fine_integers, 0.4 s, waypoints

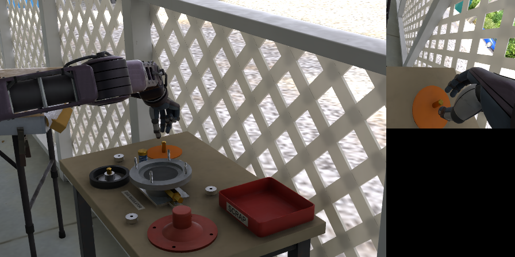R 666 -102 62, 0 0 -100, 93 36 0, 26, tips 13 20 104, 20 59 105, 5 59 105, -8 33 55, -18 33 50. Base. Camera -300 -1114 613, 68 64 -36, 67 -74 -3
66576,-10180,6227,-17810,-25875,25,2650,1272,1973,10428,1987,5883,10506,498,5882,10514,-788,3336,5534,-1789,3295,4998,0,0,0

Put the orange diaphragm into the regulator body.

67024,-10232,2560,-17853,-25929,53,2664,1275,1958,10444,1989,5950,10499,497,5876,10517,-789,3335,5540,-1777,3304,5000,-10,8,0
